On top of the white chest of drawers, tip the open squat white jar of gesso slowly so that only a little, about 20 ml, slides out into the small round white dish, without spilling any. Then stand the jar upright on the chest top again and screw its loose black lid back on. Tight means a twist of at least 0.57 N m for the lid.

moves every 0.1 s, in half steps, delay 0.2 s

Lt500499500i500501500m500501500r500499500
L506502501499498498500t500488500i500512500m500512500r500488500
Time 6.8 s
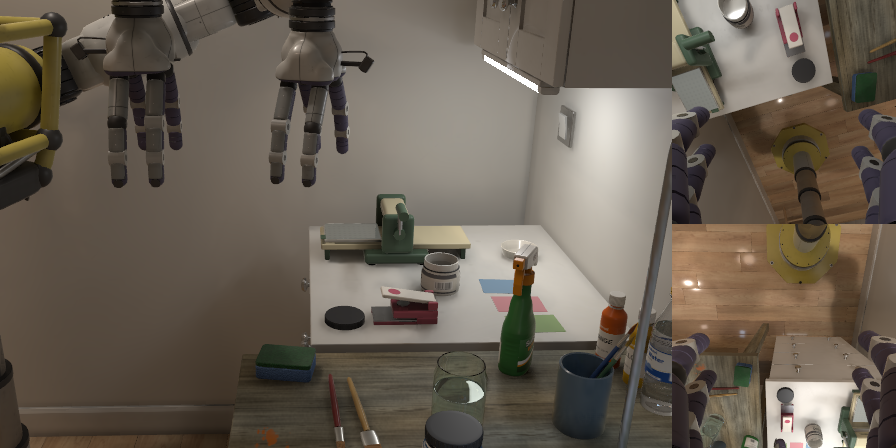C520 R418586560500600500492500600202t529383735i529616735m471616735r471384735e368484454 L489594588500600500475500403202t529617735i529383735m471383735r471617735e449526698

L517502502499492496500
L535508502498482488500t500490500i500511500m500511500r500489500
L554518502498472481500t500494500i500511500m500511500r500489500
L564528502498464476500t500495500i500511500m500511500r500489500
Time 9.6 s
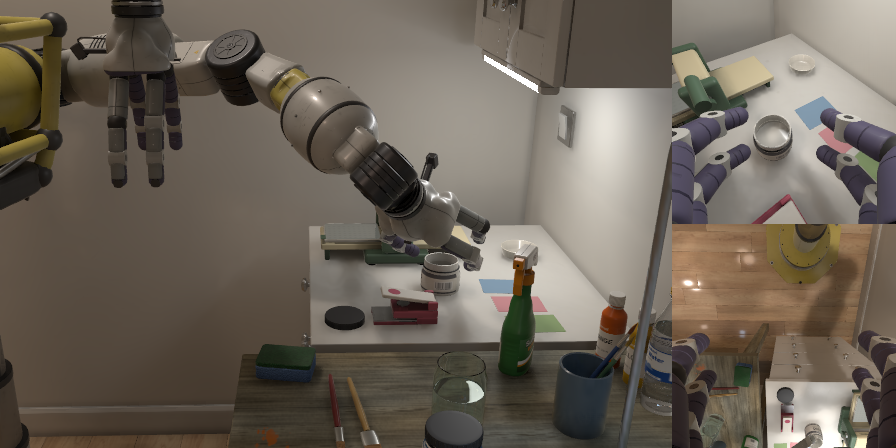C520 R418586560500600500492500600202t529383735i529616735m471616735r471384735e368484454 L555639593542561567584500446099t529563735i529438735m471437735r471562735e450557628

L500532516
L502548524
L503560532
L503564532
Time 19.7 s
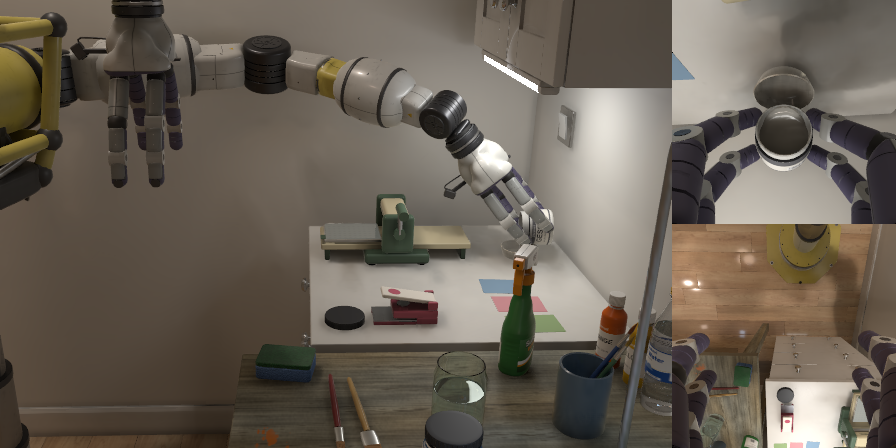C520 R418586560500600500492500600202t529383735i529616735m471616735r471384735e368485454 L614650651566575494509500600056t530540734i529458734m471454734r471546735e455567708

hold
hold
hold
hold
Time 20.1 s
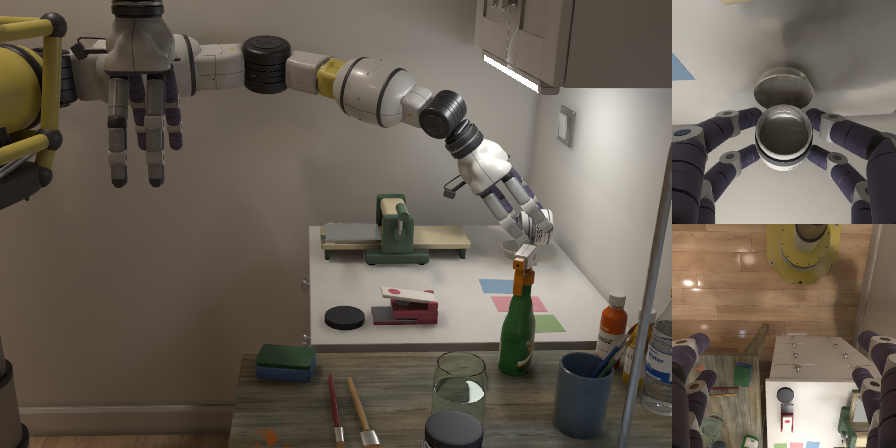C520 R418586560500600500492500600202t529383735i529616735m471616735r471384735e368484454 L614650651565575494509500600056t530540734i529458734m471454734r471546735e455567708

L497498500500500497500
hold
L497498500499500496500
hold
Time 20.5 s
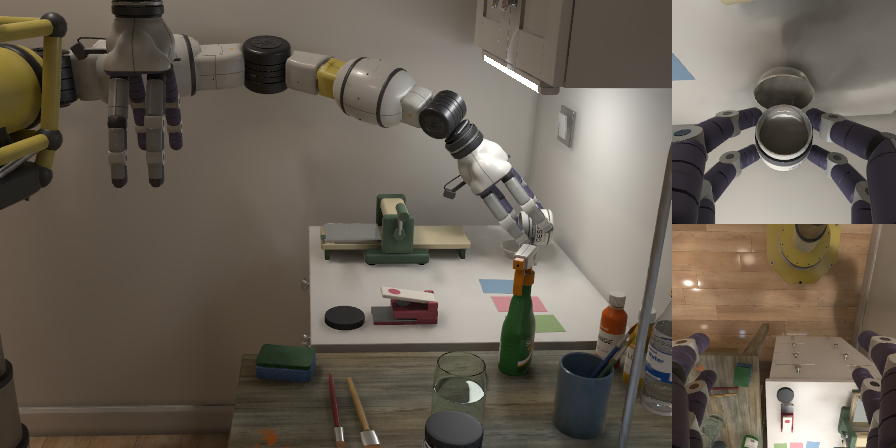C520 R418586560500600500492500600202t529383735i529616735m471616735r471384735e368485454 L614650651566575494509500600056t530540734i529458734m471454734r471546735e455567709

hold
hold
L498500501
L498500501500500497500
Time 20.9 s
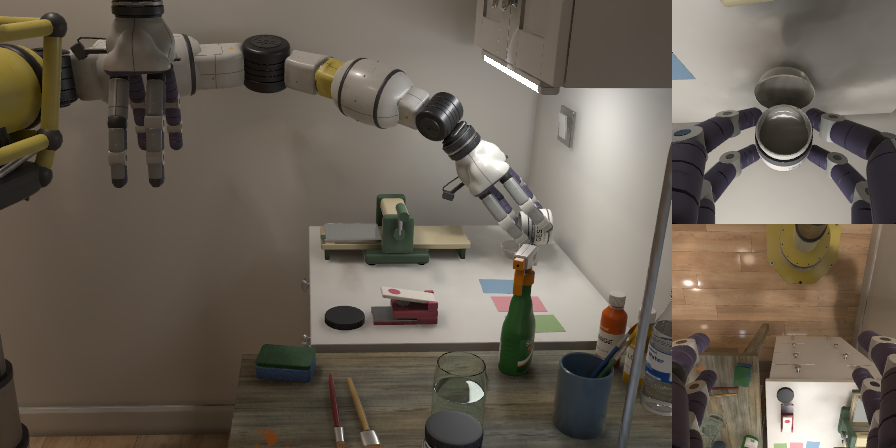C520 R418586560500600500492500600202t529383735i529616735m471616735r471384735e368485454 L614650650567574494509500600056t530540734i529458734m471454734r471546735e455567710

L498500501
L498500501499500496500
hold
hold
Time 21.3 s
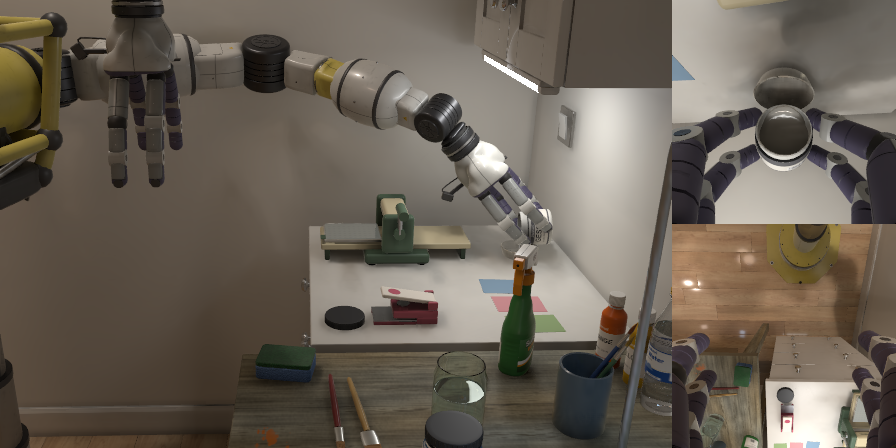C520 R418586560500600500492500600202t529383735i529616735m471616735r471384735e368485454 L614650651568573494509500600056t530540734i529458734m471454734r471546735e454567712

L499498498500502500500
hold
hold
hold
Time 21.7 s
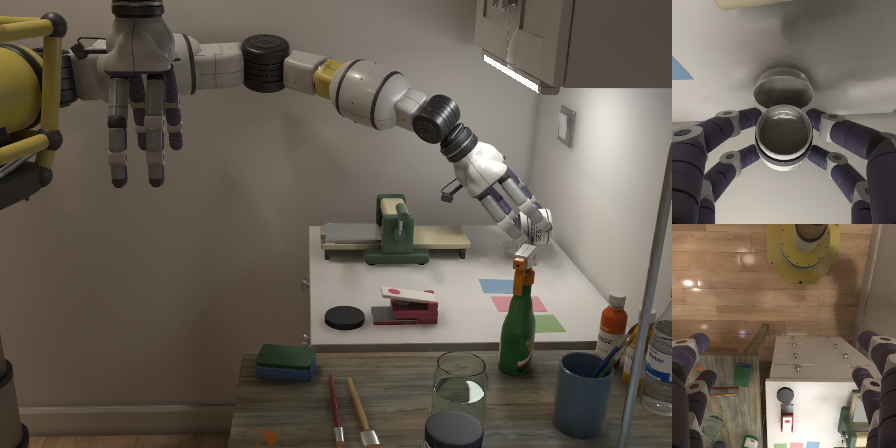C520 R418586560500600500492500600202t529383735i529616735m471616735r471384735e368485454 L614650651569572493510500600056t530540734i529458734m471454734r471546735e454567712

L499500498500500497500
hold
L497500500499500496500
hold
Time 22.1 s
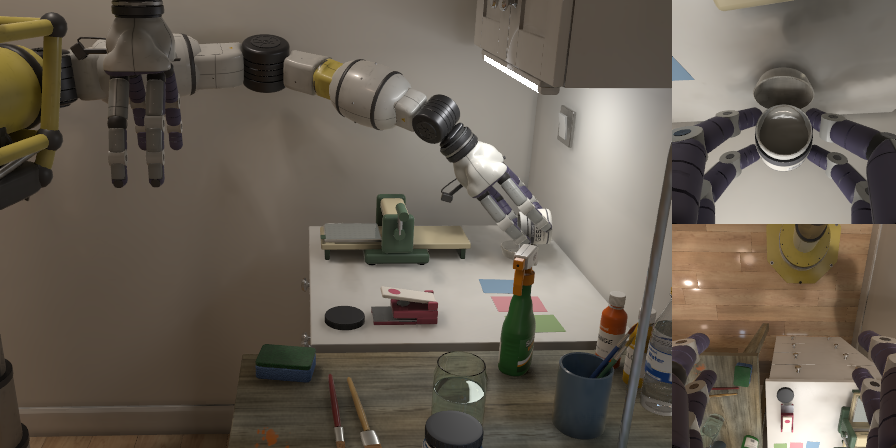C520 R418586560500600500492500600202t529383735i529616735m471616735r471384735e368485454 L614650651570572493510500600056t530540734i529458734m471454734r471546735e454567713

hold
L500498500500500500500
hold
hold
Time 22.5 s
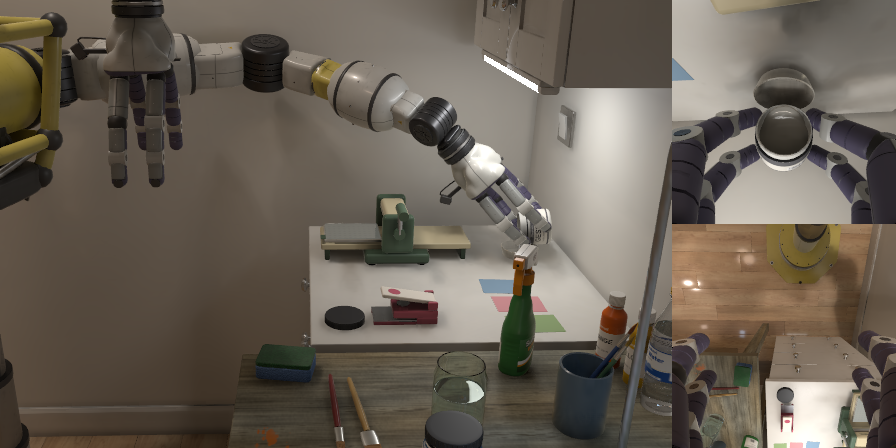C520 R418586560500600500492500600202t529383735i529616735m471616735r471384735e368485454 L613650651571570493510500600056t530540734i529458734m471454734r471546735e454567714

hold
L497498500500500497500
L497498500499500496500
L497498500499500496500
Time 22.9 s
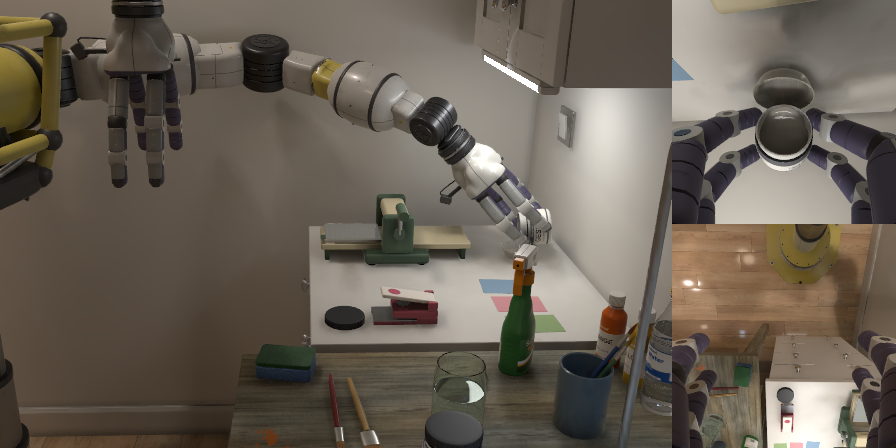C520 R418586560500600500492500600202t529383735i529616735m471616735r471384735e368484454 L613650651571570493510500600056t530540734i529458734m471454734r471546735e454567714

hold
L501498507
R500500503
hold
